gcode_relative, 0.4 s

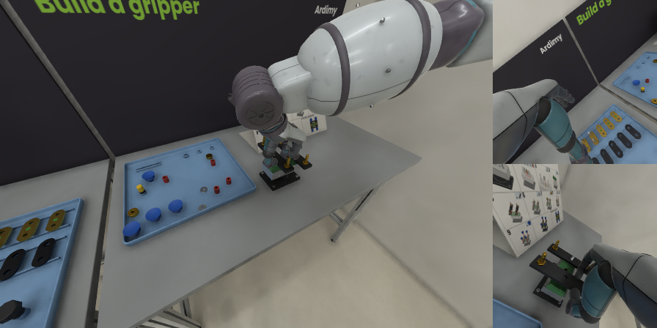R 573 -219 111, 3 2 -100, 23 -97 -1, 12, tips 24 35 133, 26 79 135, 9 56 79. L 505 547 357, 0 0 -100, -100 0 0, 119, tips 21 14 152, 30 -130 154, 6 -130 154. Base. Head -15 42. Camera 238 -22 442, 72 -19 -67, -26 -97 0

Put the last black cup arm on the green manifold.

T1 G91 G1 X0.8 Y-0.4 Z-14.8 A0.0 B0.0 C0.0 S0.0
